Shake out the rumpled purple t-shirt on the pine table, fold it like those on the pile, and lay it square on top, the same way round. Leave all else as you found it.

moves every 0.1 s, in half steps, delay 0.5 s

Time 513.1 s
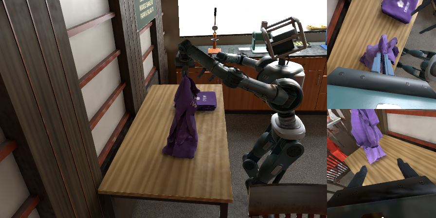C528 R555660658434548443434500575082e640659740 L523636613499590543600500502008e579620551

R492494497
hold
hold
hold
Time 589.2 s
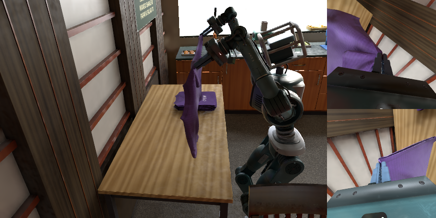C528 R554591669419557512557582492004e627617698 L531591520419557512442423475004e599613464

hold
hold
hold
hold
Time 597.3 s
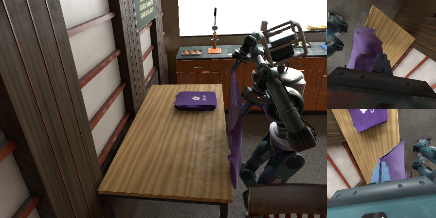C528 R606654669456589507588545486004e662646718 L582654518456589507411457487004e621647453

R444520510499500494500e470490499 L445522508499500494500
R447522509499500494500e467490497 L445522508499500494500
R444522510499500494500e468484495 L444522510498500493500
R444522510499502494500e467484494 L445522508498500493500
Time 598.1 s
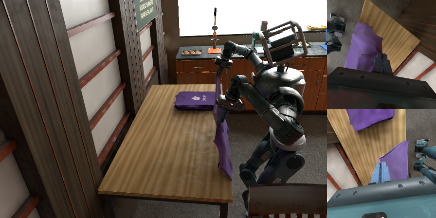C528 R581665673466594506593534486004e649640718 L557665522466594506406467488004e609641457

R453540509501500498500 L453540509
R453540509498500499500 L454540507501500498500
R453540509498500499500 L452540506501500498500
R453540509501500498500 L454540507500500497500
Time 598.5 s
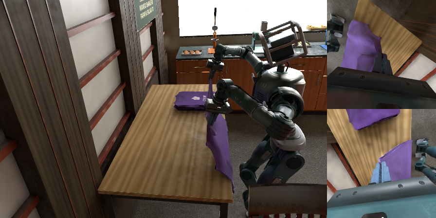C528 R569670675471595505594530485004e641638716 L545670524470595504405471488004e602637461

R452540506501500498500 L454540507
R452540506 L453540509
R453538509498500499500e467500487 L454540507500500497500
R453540509500500497500 L452540506e468500528
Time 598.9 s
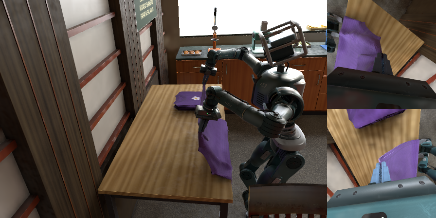C528 R558679676472596504595528485004e634639715 L534679525471596504405472488004e596637464

R457538507 L454538507
R473524505 L472522503
hold
hold
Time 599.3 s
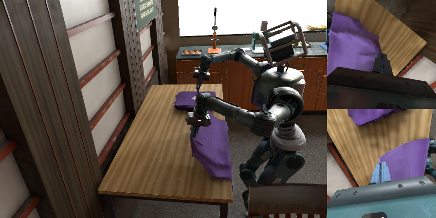C528 R547689678473596505595527485004e626640712 L524689527473596504404474488004e589638469

hold
L500500500
B502500500
B511500500
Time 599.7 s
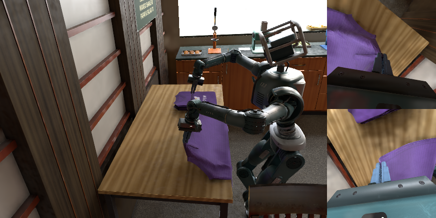C528 R538697679475597505596525485004e619641709 L515696528475597504404475489004e583639474

B526500500
B540500500
B547500500
B547499500
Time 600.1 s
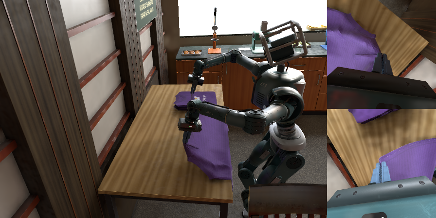C528 R539696679475597505595526485004e619641709 L515696528474597504404475489004e583639474

B538499499
B523500499
R506496499500500500500
hold
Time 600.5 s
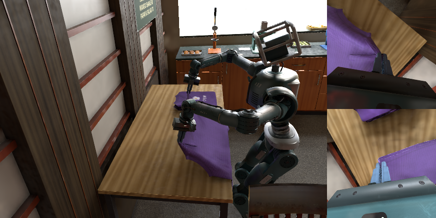C528 R529696681474597505595526485004e610641711 L505696530474596504404474489004e573639476

R503496500
hold
hold
hold
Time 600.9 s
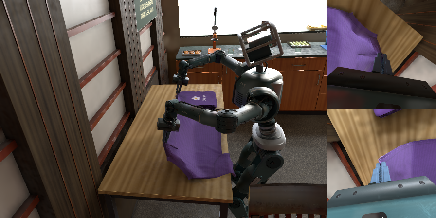C528 R511697684475597504596525485004e593641714 L487697533475597504404475489004e556639479

hold
hold
hold
hold
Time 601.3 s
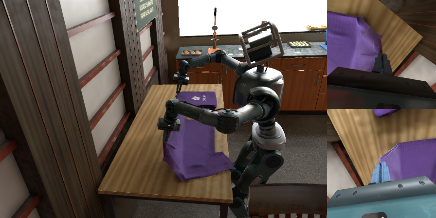C528 R512696684475597504596526485004e593641714 L488696533474596504404475489004e557639478

hold
hold
hold
hold
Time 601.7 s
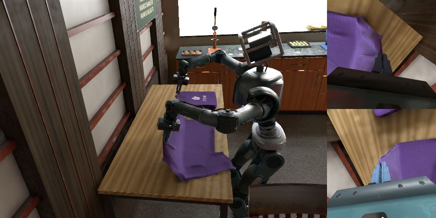C528 R512696684475597504596525485004e593641714 L488696533474597504404475489004e557639478

hold
hold
hold
hold
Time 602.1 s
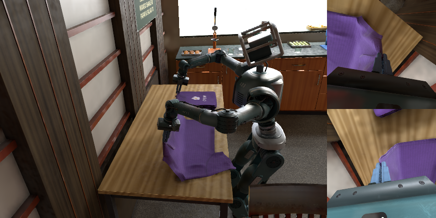C528 R512696684475597504596525485004e593641714 L488696533474597504404475489004e557639479

hold
hold
hold
hold
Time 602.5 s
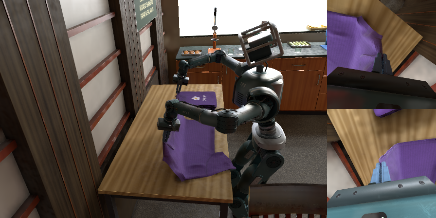C528 R512696684475597504596525485004e593641714 L488696533474597504404475489004e557639479

hold
hold
hold
hold
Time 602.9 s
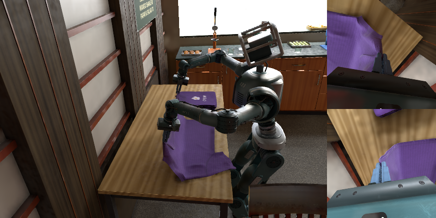C528 R512696684475597504596525485004e593641714 L488696533474597504404475489004e557639479

hold
hold
hold
hold
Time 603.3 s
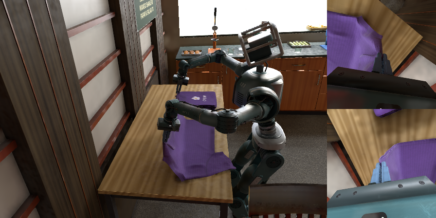C528 R512696684475597504596525485004e593641714 L488696533474597504404475489004e557639479

hold
R482514504501500506500 L486518502500500503500
R462528506501500511500 L471536505501502508500
R454536507501500511500 L465544506501502508500
R455534508501500511500 L465542506501502508500
R458532508503500512500 L466542504501502511500
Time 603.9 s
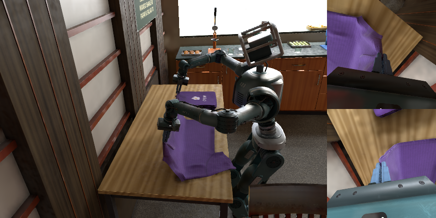C528 R512696684475597504596525485004e593641714 L488696533474597504404475489004e557639479

R457532507503500512500 L466542504501502511500
R457532507502500514500 L466542504501502508500
R457534507502500514500 L466542504501500508500
R458532508501500511500 L467542507500502510500e482516519
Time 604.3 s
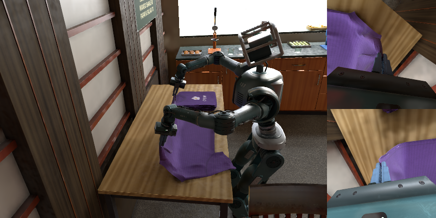C528 R504702685469595505594532485004e590643712 L482704534470595505405470489004e555642480

R458532508501500511500 L468542505500502510500e485512519
R461538508501500511500e478518486 L471540505501502508500
R464544507503500510500 L472538503499502507500
R465542506501500508500 L475540503499504507500
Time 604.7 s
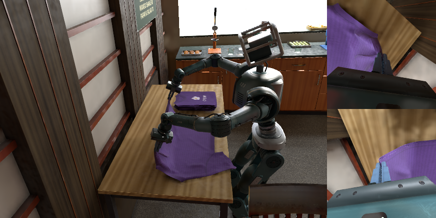C528 R495710687459591507590541486004e586647710 L475713535463593506407464491004e551646483

R467548507501500508500 L476542501498504506500
R467546507501500508500 L475540503498502506500
R467546507501500508500 L473540505499502507500
R467544507501500508500 L473540505499504507500
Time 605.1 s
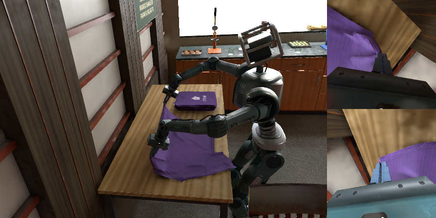C528 R486718688452588508586548486004e581651707 L467722536457590507410457492004e548650487

R465546506502500507500 L475540503499504507500
R464546507502500507500 L475540503499502507500
R467546507501500508500 L475540503499502507500
R467544507501500508500 L475540503499504507500
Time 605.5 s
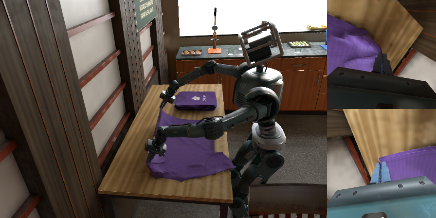C528 R478728690447585508584553487004e576657703 L462732537453588507412453495004e545655491

R469542507501502508500 L476538504498504506500
R482526504 L486522502
L496506499
R499498502502500501500
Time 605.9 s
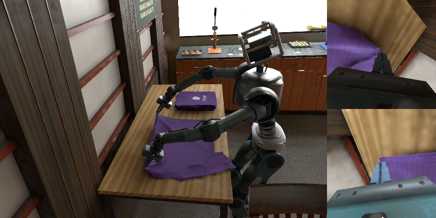C528 R470739691443582509581558488004e571664696 L456741538449586508414449497004e542661497

L500500500
hold
hold
hold
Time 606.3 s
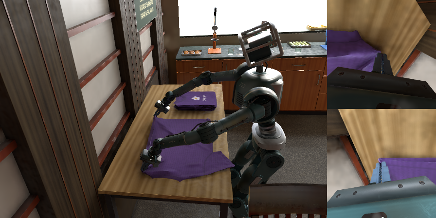C528 R465746692439579510578561487004e567672689 L452747539446584508416446499004e541667502

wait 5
R511480499500500497500 L510482497e503480487
R524460496499500494500 L521464496500500497500e508464473
R529450495499500494500 L525454497
R529454495499500494500 L525458497498500496500
R527454495499500494500 L522458497499500494500
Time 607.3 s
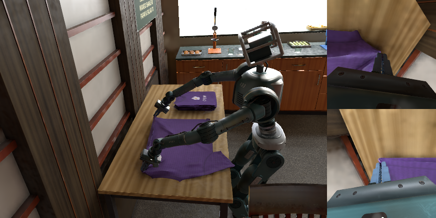C528 R465746692439579510578562488004e567672689 L452747539446584508416446499004e541667502

R528452494499500494500 L524458499499500494500
R529452495499500494500 L525458497499500494500
R528452494499498494500 L524456496498500496500
R528454494499498494500 L524458496498500496500
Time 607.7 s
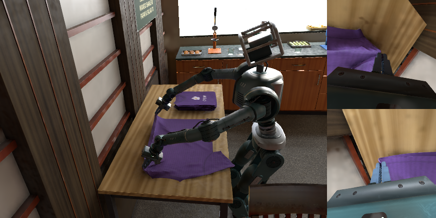C528 R469739691441581509580559487004e570666695 L456741538447585508415447499004e542661497

R528456494499500494500 L525460497499500494500
R535462494498502493500 L532462495499500494500
R543466493498500493500e527472521 L539468495499502494500e519474476
R546468493499500494500 L543468493499502494500
